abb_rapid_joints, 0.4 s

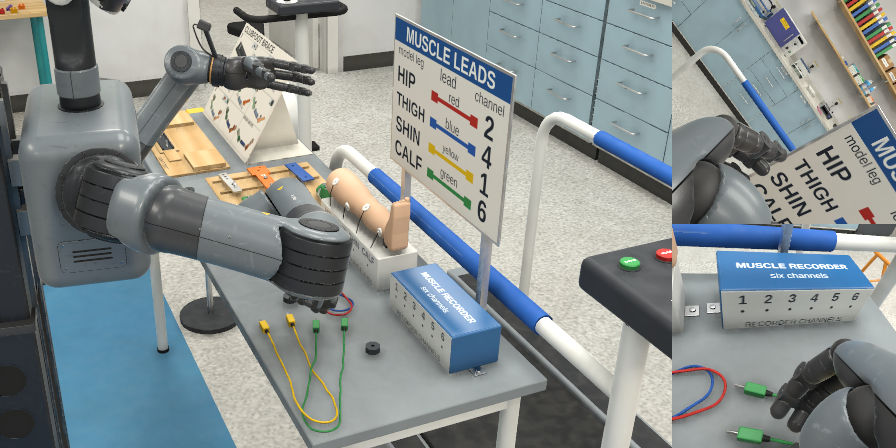R joints 71 55 -82 129 -135 76 -49, 397 -10 85, -3 41 -91, 88 -42 -22, 29, tips 17 24 123, 26 70 124, 6 70 124, -13 40 67. L joints -14 24 47 132 -98 63 -111, 441 331 390, 60 -80 -2, -78 -59 21, 96, tips 17 13 122, 29 -106 123, 6 -107 125, -18 -107 121. Torso joints 655. Base. Camera 110 -1360 941, 22 86 -46, 97 -24 0
T_ROB_R: MoveAbsJ [70.7,54.6,-82.0,128.7,-135.2,76.1,-49.0], vmax, fine, tool0;
T_ROB_R: g_MoveTo 29.0;
T_ROB_R: Set_thumb [16.8,24.0,123.4];
T_ROB_R: Set_index [25.6,69.5,124.3];
T_ROB_R: Set_middle [5.6,69.6,124.5];
T_ROB_R: Set_ring [-13.1,40.2,66.6];
T_ROB_L: MoveAbsJ [-13.5,24.4,47.4,131.9,-97.9,63.3,-110.6], vmax, fine, tool0;
T_ROB_L: g_MoveTo 96.0;
T_ROB_L: Set_thumb [16.8,12.6,122.0];
T_ROB_L: Set_index [29.1,-106.0,123.5];
T_ROB_L: Set_middle [5.6,-106.9,124.6];
T_ROB_L: Set_ring [-18.0,-107.0,121.0];
Set_torso [655.0];
Set_base [0.0,0.0,0.0];

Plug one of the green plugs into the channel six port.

T_ROB_R: MoveAbsJ [77.9,47.1,-89.8,128.0,-145.0,86.2,-55.1], vmax, fine, tool0;
T_ROB_R: g_MoveTo 29.3;
T_ROB_R: Set_thumb [16.4,24.5,123.3];
T_ROB_R: Set_index [25.4,69.7,124.3];
T_ROB_R: Set_middle [5.6,69.6,124.1];
T_ROB_R: Set_ring [-13.1,40.3,67.1];
T_ROB_L: MoveAbsJ [-13.5,24.4,47.3,131.9,-97.9,63.3,-110.7], vmax, fine, tool0;
